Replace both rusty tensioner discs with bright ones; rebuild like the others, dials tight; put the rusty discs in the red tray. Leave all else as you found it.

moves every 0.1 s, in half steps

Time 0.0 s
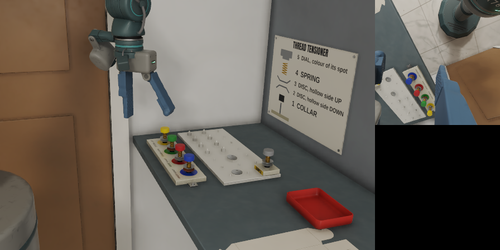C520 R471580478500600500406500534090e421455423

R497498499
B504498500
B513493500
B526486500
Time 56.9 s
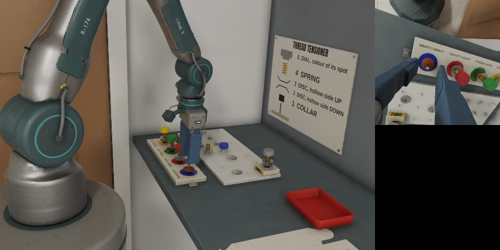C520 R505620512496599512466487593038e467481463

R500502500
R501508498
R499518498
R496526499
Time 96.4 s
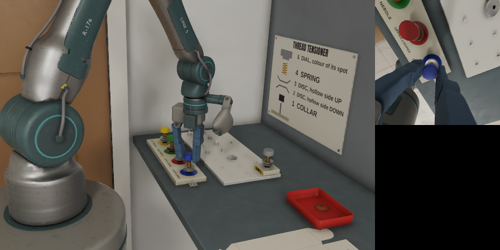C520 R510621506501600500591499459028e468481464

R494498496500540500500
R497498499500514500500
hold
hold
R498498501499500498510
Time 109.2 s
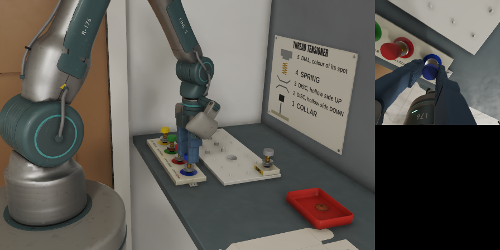C520 R509621504500600500554499416028e467481464

R492498497501546498500
R488498497501576498500
R486498498500600500500
R484498500502614501500
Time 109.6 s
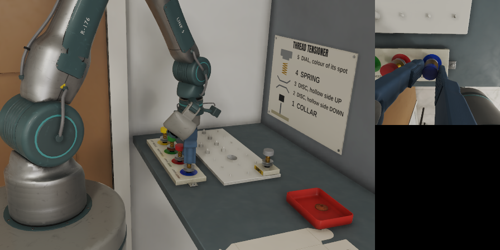C520 R507621504501600500496500400028e466480463

R484498503502618500500
R485498506502620500500
R487498510502620499500
R489498512502618499500
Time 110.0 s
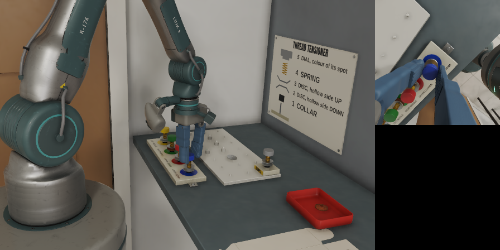C520 R504621505500600499420500439028e465480464

R492498512501618499500
R495498513503620499500
R498498514503620499500
R503498512502618498500
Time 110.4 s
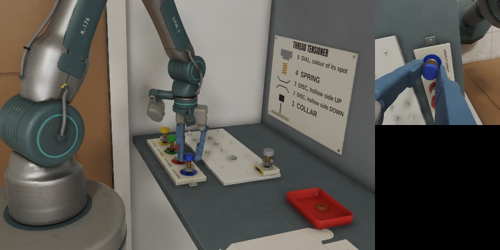C520 R503622508500600500403500523028e465481465

R506498511502618498500
R508498510501618497500
R510498508501618497500
R510498504500616497500
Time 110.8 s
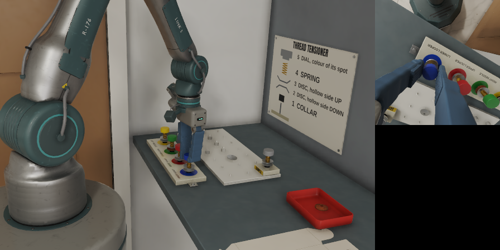C520 R505622511499600501456499590028e466481466

R512498500499616497500
R511498498499618497500
R513498496498618498500
R511498491498618498500
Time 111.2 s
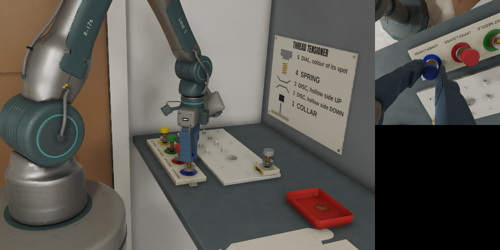C520 R508622511500600501541499591028e467482466

R509498489497618499500
R506498487497618499500
R503498486497618500500
R501498484497618501500
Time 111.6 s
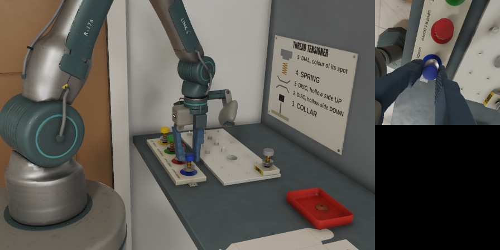C520 R510622508501600501596499526028e468482466

R498498484498618499500
R494498485500608500500
R493498488500590500500
R494498491498562501500
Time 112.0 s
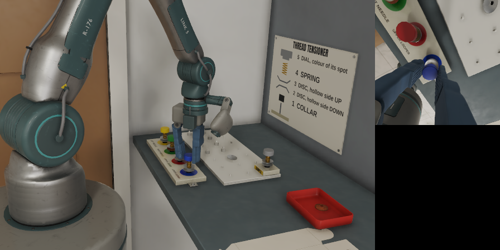C520 R510622506501600501589499455028e468481464

R494498496498528501500
hold
hold
R497498499500498500510
hold
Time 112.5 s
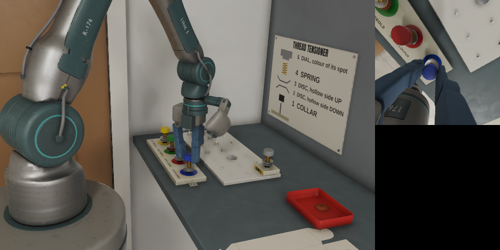C520 R510622505501600500586499449028e468481464

hold
hold
hold
R499496498
R502496496500492500500
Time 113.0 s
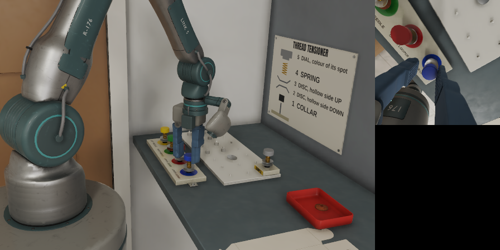C520 R510622505501600500586499449038e468481464

R507496503500450500500
R505498513500406500500
R501498519500384500500
R495498517500380500500
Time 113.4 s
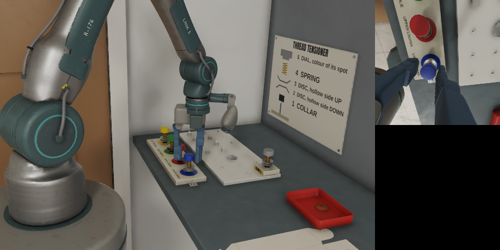C520 R511622508500600500600500504038e469482465

R491498516500380500500
R489498516500380500500
R486496513502380501500
R482496508502380501500
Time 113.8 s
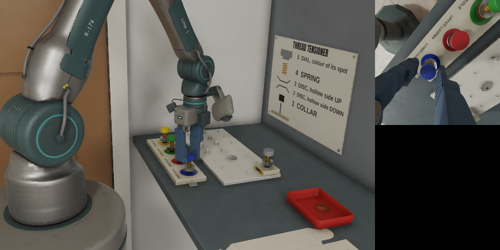C520 R510622511500600500559500581038e468483467

R481498504500380500500
R479498502500380500500
R479498498500380502500
R480498493500380502500
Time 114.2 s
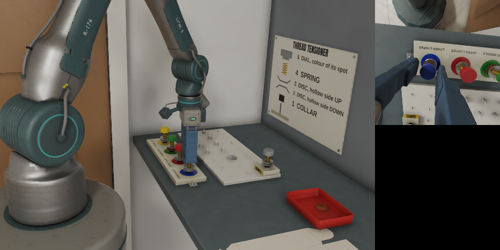C520 R506622512500600500474500596038e466482467

R482498489500380500500
R485498485500380500500
R489498482502380501500
R492498481500380503500
